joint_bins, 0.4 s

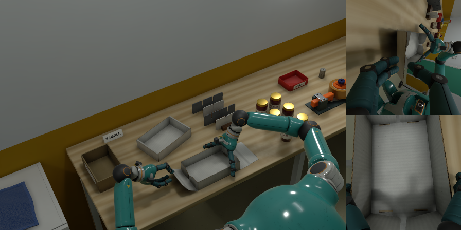R joints 85 60 -44 101 95 -78 59, 529 -95 18, 1 48 -87, 100 -5 -2, 126, tips 0 -103 125, 12 102 129, -12 103 128. L joints 66 56 -10 92 -70 87 -53, 535 154 92, -4 -83 -56, -2 -56 83, 18, tips 0 18 145, 12 -17 146, -12 -17 147. Torso joints 360. Camera -514 709 1444, 66 -37 -65, -54 -84 -6

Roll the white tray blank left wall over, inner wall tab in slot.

128 128 128 128 128 128 128 255 128 128 128 128 128 128 128 128 128 119 123 126 122 125 126 112 15 128 123 127 128 132 128 128 132 128 128
